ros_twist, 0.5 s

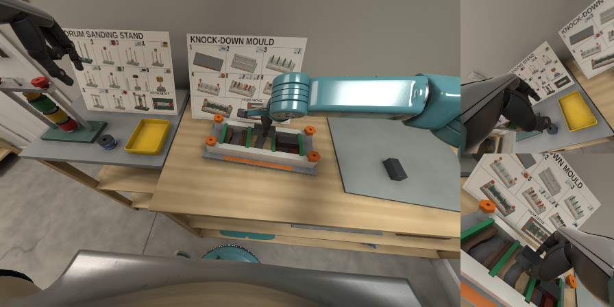R 524 -82 922, 0 0 -100, 99 -11 0, 12, tips 15 28 124, 15 65 125, 7 45 63. L 466 363 1125, 1 0 -100, -97 -25 -1, 26, tips 15 -18 124, 15 -76 125, 6 -43 74. Base. Camera 164 6 1292, 57 4 -82, 7 -100 0

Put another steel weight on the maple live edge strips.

right_twist: {linear: {x: -0.002, y: 0.007, z: -0.024}, angular: {x: 0.00, y: 0.00, z: 0.00}}
right_gripper: {position: 0.000}
right_thumb: {thumb_x: 0.000, thumb_y: 0.000, thumb_z: 0.000}
right_index: {index_x: 0.000, index_y: 0.000, index_z: 0.000}
right_middle: {middle_x: 0.000, middle_y: 0.000, middle_z: 0.000}
left_twist: {linear: {x: 0.000, y: 0.000, z: 0.000}, angular: {x: 0.00, y: 0.00, z: 0.00}}
left_gripper: {position: 0.026}
left_thumb: {thumb_x: 0.000, thumb_y: 0.000, thumb_z: 0.000}
left_index: {index_x: 0.000, index_y: 0.000, index_z: 0.000}
left_middle: {middle_x: 0.000, middle_y: 0.000, middle_z: 0.000}
cmd_vel: {linear: {x: 0.000, y: 0.000}, angular: {z: 0.000}}
